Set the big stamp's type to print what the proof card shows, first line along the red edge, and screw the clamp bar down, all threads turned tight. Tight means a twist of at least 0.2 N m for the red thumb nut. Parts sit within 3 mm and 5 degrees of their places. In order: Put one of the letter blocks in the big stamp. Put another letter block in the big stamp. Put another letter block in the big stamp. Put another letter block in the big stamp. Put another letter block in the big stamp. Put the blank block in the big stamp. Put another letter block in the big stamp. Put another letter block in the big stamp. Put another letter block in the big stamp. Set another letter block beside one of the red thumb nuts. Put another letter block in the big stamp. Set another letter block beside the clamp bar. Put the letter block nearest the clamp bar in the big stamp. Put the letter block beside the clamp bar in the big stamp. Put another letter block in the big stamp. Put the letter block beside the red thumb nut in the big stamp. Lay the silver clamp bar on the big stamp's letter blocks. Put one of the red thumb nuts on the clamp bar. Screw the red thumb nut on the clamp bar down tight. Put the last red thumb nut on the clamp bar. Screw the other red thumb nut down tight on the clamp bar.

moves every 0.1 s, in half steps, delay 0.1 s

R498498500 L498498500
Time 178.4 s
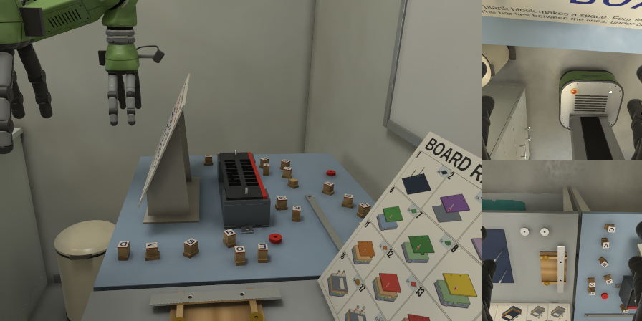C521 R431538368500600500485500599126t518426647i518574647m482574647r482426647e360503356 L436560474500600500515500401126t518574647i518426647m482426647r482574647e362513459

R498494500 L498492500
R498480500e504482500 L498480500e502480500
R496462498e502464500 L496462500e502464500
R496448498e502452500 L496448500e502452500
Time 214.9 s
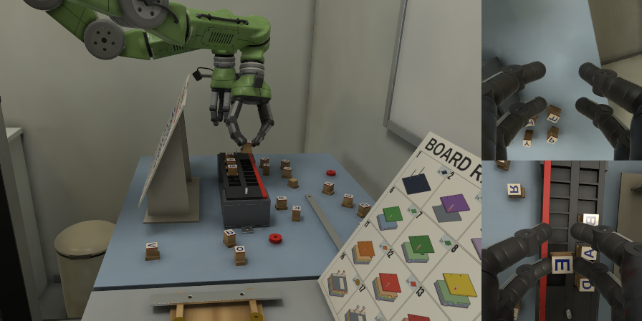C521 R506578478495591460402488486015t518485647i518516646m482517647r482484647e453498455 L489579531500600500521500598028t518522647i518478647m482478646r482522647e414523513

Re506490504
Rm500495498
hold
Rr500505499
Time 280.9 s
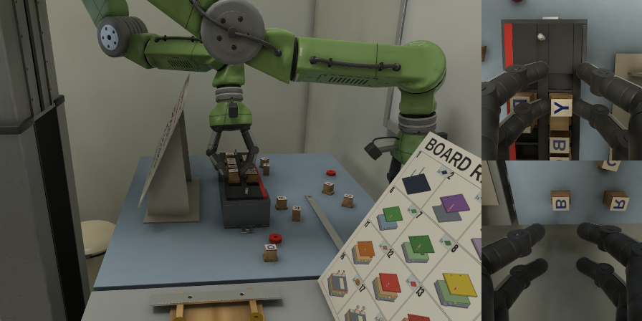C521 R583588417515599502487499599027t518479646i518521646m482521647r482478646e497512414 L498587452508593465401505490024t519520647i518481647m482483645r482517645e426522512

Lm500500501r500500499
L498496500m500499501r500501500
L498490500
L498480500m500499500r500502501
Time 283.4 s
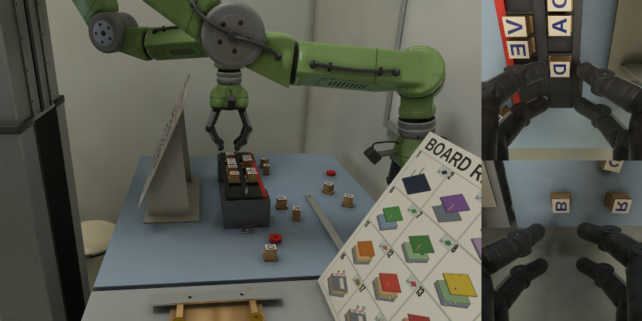C521 R583591417515599502487499599027t518479646i518521646m482521647r482478646e497516414 L494583489500600500400500492024t519521647i518480647m482480647r482520647e420521514

R498532500e502532500 Le504524498
R498528500e502528500 L498500502e504520498
R498520502e502522500 Le504516498
R498510502e502512500 L498500500
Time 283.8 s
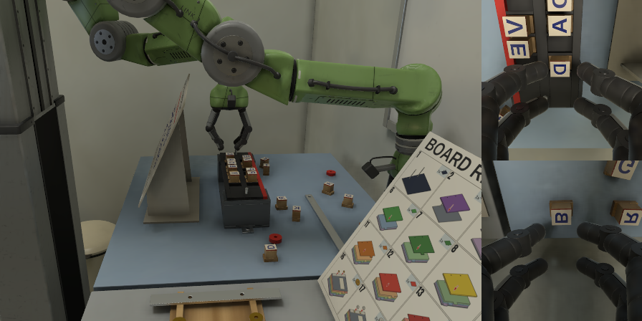C521 R583598417515599502487499599027t518479646i518521646m482521647r482478646e497522414 L494583490500600500400500492024t519521647i518480647m482480647r482520647e420526514

hold
hold
hold
hold
R496512500t500499500i500501500m500501500
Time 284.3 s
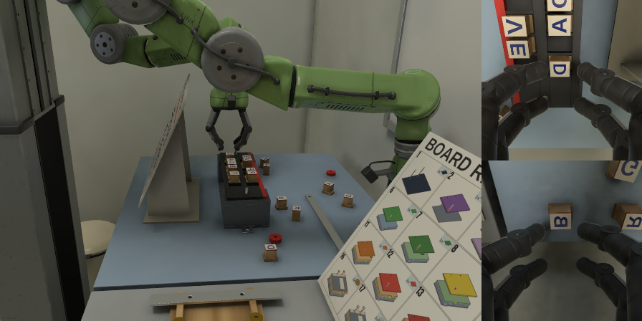C521 R583599417515599502487499599027t518479646i518521646m482521647r482478646e497522414 L494583490500600500400500492024t519521647i518480647m482480647r482520647e420526514

R494522500
R494524500
R498516500
hold
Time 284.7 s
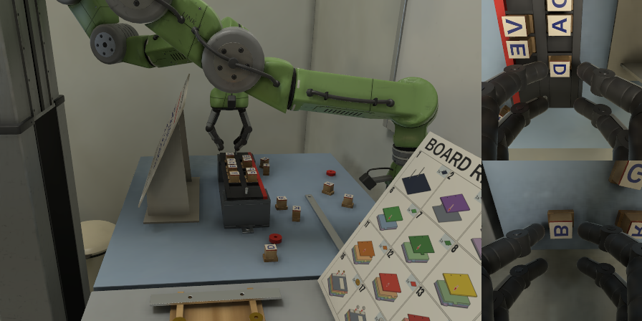C521 R582603417515599502487499599028t518478646i518522647m482522647r482478646e498522414 L494583490500600500400500492024t519521647i518480647m482480647r482520647e420526514

hold
R498498500498500498500
hold
hold
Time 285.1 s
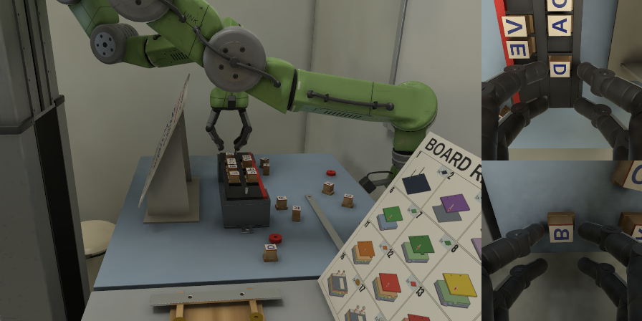C521 R582604417515599502487500599028t518478646i518522647m482522647r482478646e498522414 L494583490500600500400500492024t519521647i518480647m482480647r482520647e420526514

Rt500502500i500497500m500497500r500502500
Rt500505500i500495500m500495500r500504500
Rm500495500r500504500
Rt500505500i500495500m500495500r500504500
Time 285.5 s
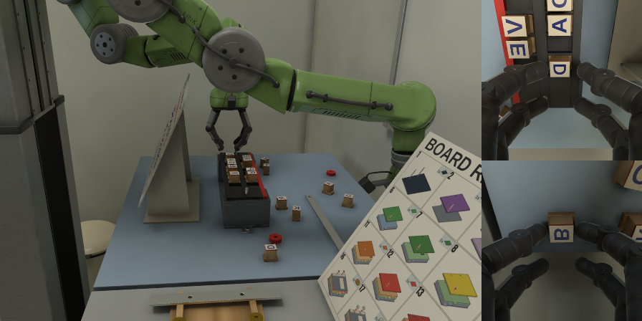C521 R582604417516599502487500599021t518482646i518518647m482518647r482481646e498522415 L494583490500600500400500492024t519521647i518480647m482480647r482520647e420526514

Rt500503499i500495498m500495498r500504499
Rt500509496i500486494m500486494r500514495
Rt500515493i500478490m500479490r500521490
Rr500518492
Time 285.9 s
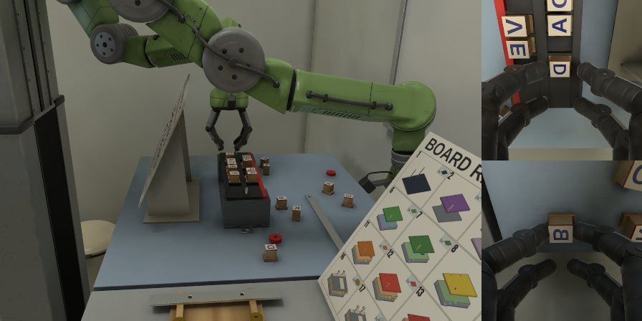C521 R582604417516599502487500599015t518485646i518515645m482506642r482493642e498522415 L494583490500600500400500492024t519521647i518480647m482480647r482520647e420526514

Rm500489496r500510496
Rt500513495i500481492m500491496
Ri500482493m500492497r500508497
Rt500511496i500484494m500494497r500507497
R496492500i500485495m500495498r500506498e504490500 L498500500e502496500
R496484500t500509497i500486495m500496499r500504498e504482500 Le502490500
R498474500i500487495m500497499e504472500 L498500500e502484500
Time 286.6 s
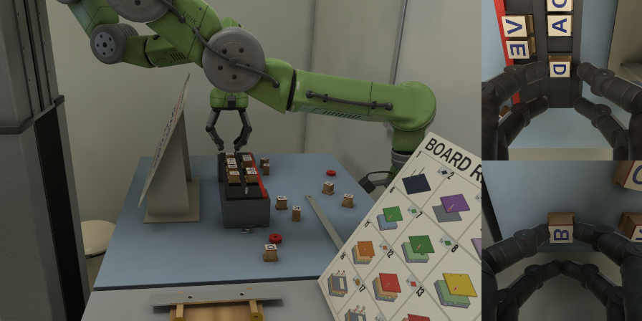C521 R582603417516599502487500599015t518485646i518516646m482505643r482493643e497521415 L494583490500600500400500492024t519521647i518480647m482480647r482520647e420525514

R498468500t500508497i500488496m500498499r500502499e504466500 Le502480500
R498464500t500507498i500490497m500499500r500501500e504462500 Le500478500
R498466502t500506498i500491497m500501500r500499500e504464500 Le500478500
R498470502e504470500 L498498500e502482500
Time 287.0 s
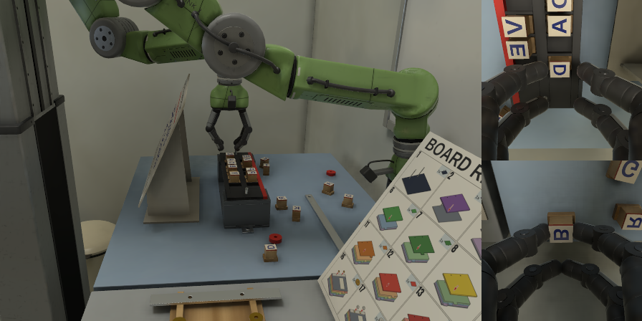C521 R582597417516599502487500599016t518484646i518516646m482506643r482493643e498514415 L494583490500600500400500492024t519521647i518480647m482480647r482520647e420521514

R498480500t500505498i500493497m500502500r500499500e504480500 Le502488500
R496490500t500504498i500494498m500502501r500498501
hold
Rt500506498i500492497m500499500r500501500
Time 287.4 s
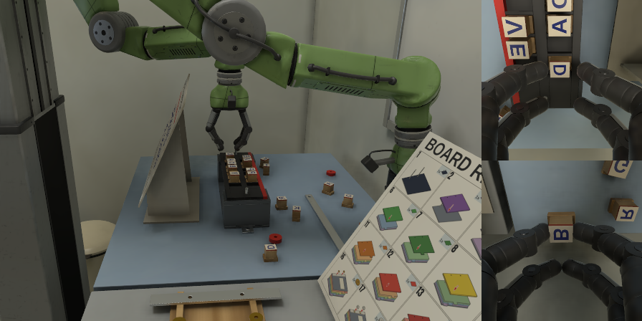C521 R582594417516599502487500599016t518484646i518516646m482508644r482491644e497512415 L494583489500600500400500492024t519521647i518480647m482480647r482520647e420519514

R498498500t500507498i500490497m500497499r500503499
Rt500508497i500489496m500496498r500504498
R496492500500502500500t500509497i500488496m500496498r500504498 L502498498500504500500
R494468500500506500500t500508498i500489497m500498500r500502500 L523496481496516500500
R482444499502512500500t500507498i500490497m500499500r500501500 L544496462492534500500
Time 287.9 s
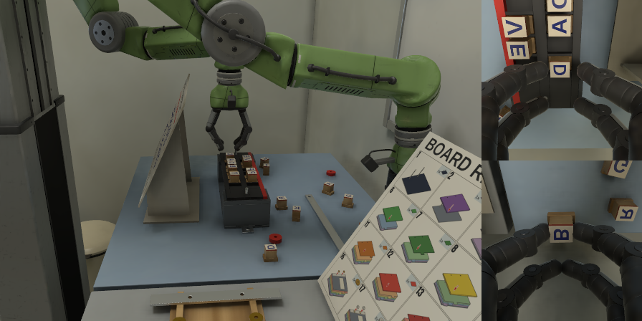C521 R582592417516599501488500599015t518485646i518516646m482506643r482493643e496513415 L495583489500600500400500494024t519521647i518480647m482480647r482520647e422519513

R450432498502522500500t500506498i500491497r500500501 L567496443488558501500
R414438494502532502500t500505498i500493498m500502501r500498501 L577496433486576503500
R390458493502538502500t500503498i500494498m500503501r500497501 L583496430484586505500
R380478493504544502500t500503499i500496499m500504502r500496501 L581500432484590507500
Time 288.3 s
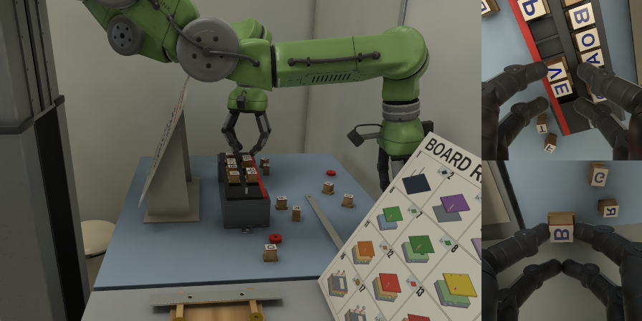C521 R573581416516599500502499600016t518484647i518516647m482507644r482492644e485520414 L507583478497600493405499530024t519521647i518480647m482480647r482520647e436520508

R376492493504548502500t500502499m500504501r500496501 L579510433484590509500
R380496493504548502500t500504499i500495498m500502500r500498500 L575522437485588511500
R388498495502546500500 L562542447489578512500
R396498495502546500500t500505499i500493498m500498500r500502500 L548558460492568510500e610460449
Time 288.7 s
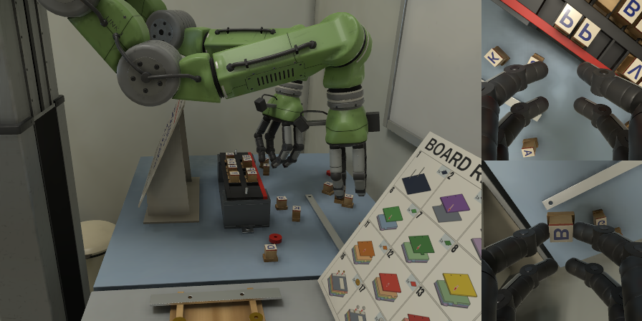C521 R548578414517599498534496594017t518484646i518516647m482511645r482488645e462529414 L523585464482598489442499581024t519521647i518480647m482480647r482520647e462516498

R392498493502548502500t500506498i500492497m500496499r500504499 L529566473494554508500
R382498493504550500500i500491497 L515562487496538504500
R376496495504554500500t500505498i500493498m500499500r500501500 L502546496498522500500e543476480
R372498496502554500500t500504499i500495499m500502501r500498501 Le518486491
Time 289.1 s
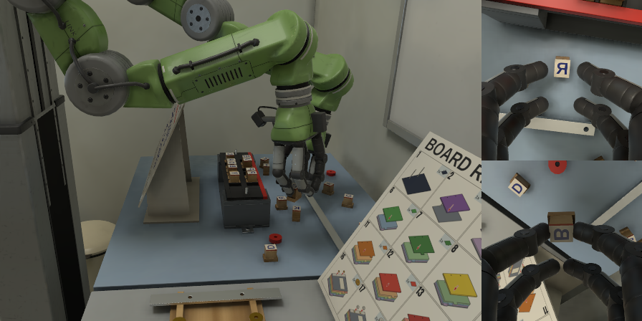C521 R523577413516598494567493574016t518484647i518516647m482508644r482491644e435533413 L530599458470595494481500598024t519521647i518480647m482480647r482520647e484507488

R379496515502554500500t500503499i500496499m500504501r500496501 L498506504
R392496543502552498500t500502499i500496499m500504501 L498500504
R423496577502550498500i500497499r500497501
R459498602500548498500t500502499m500502501r500498501 L500500502500500500500
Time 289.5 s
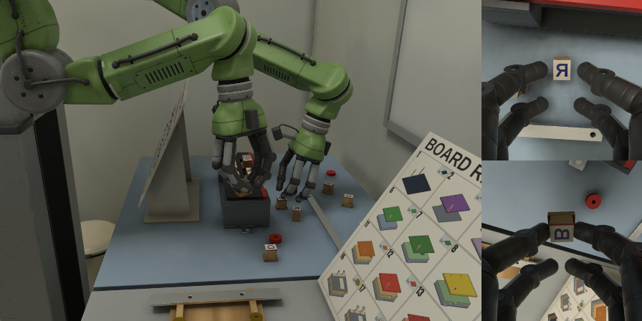C521 R500576418515598490589491544017t518484647i518517647m482511645r482488645e417531408 L530601458471596495483500598024t519521647i518480647m482480647r482520647e484507488

R489500618502542500500t500503499i500495498m500499500r500501500
R505504618502536500500t500504499i500493498m500498499r500503499
R506510596502528500500m500497499
R501520562502518500500
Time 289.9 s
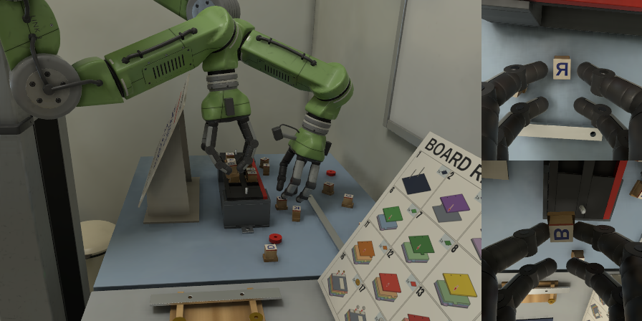C521 R499577440513598486598490517016t518484647i518516647m482511645r482488645e430533408 L531601458471596495483500598024t519521647i518480647m482480647r482520647e485506488

R497522530502510500500i500495498m500499500r500500499
R498512510t500503499i500496499m500502501r500498501
Ri500497499
Rt500502499m500503501r500497501
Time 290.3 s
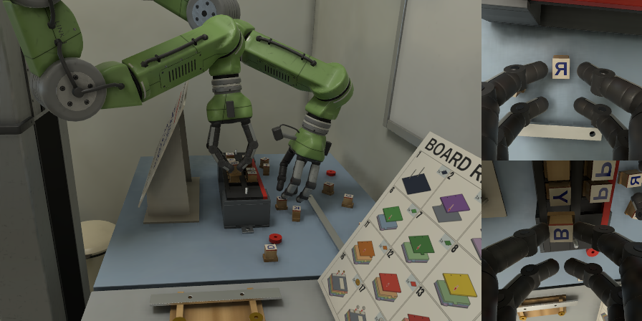C521 R499580446512598485599490511017t518484647i518516647m482510645r482488645e432534409 L530601458471596495483500598024t519521647i518480647m482480647r482520647e484507488

Ri500497499
R500508502m500502500r500498500 L500506502
R500520500500500498500t500503499i500496499m500500499r500501500 L498518500500498500500
R498526500t500505499i500493498m500497499r500504499 L498526500
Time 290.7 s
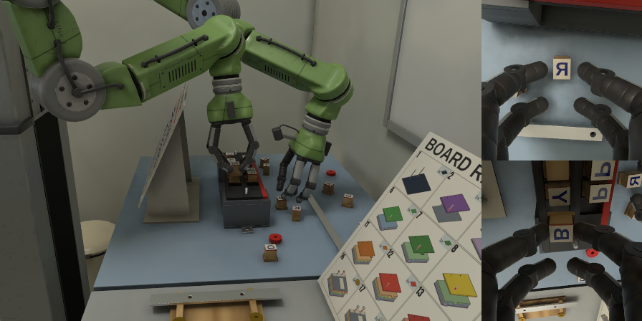C521 R499581446512598486599490511017t518483647i518517647m482513646r482486646e432534409 L530601458471596495483500598024t519521647i518480647m482480647r482520647e485506487

R498522500t500506498i500491497m500495498r500506498e498500498 L498522500e523482489
R498516500t500506498m500495499e498498498 L498512500500500498500e516482493
R498508500t500505498i500493497m500498499r500501499e498502498 Le506488496
R496504502t500504499i500495498m500502501r500498501
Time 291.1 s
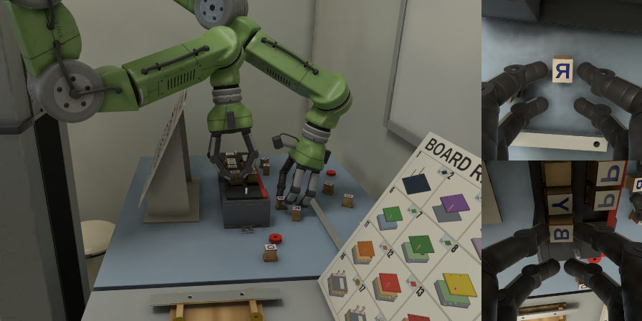C521 R499586446512598486599489511016t518484647i518516647m482508644r482491644e431535408 L530606458471596495482500598024t519521647i518480647m482480647r482520647e489503486

R494502502500498498500t500503499i500496498m500504501r500496501 L498498502
R496504500500498502500t500502499i500496499
R500508500500500508500i500497499m500503501r500497501
R504506502500500510500t500503499i500495499m500501501r500499501
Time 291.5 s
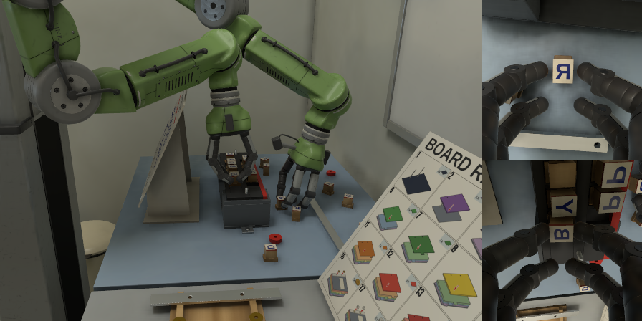C521 R498587446511598486599490512017t518484647i518517647m482511645r482488645e431535409 L530606458471596495482500598024t519521647i518480647m482480647r482520647e489503485

Rt500505498i500492497m500497499r500503499
Rt500506498i500491497m500495498r500505498
hold
Rr500502500
